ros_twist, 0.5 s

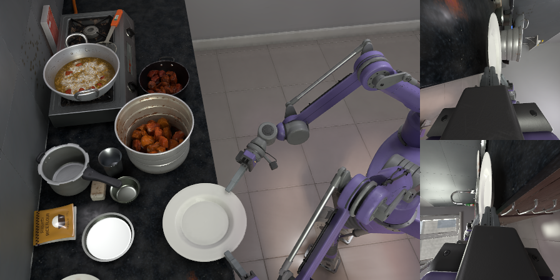R 400 453 48, 3 97 -25, -1 -25 -97, 0. L 278 647 48, 88 -39 -25, 23 -10 97, 0. Camera 92 1030 1213, 33 -49 -81, -83 -56 1

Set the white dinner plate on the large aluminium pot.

right_twist: {linear: {x: 0.063, y: -0.008, z: 0.053}, angular: {x: 0.00, y: -0.03, z: 0.00}}
right_gripper: {position: 0.000}
left_twist: {linear: {x: 0.063, y: -0.006, z: 0.054}, angular: {x: 0.02, y: -0.02, z: 0.00}}
left_gripper: {position: 0.000}
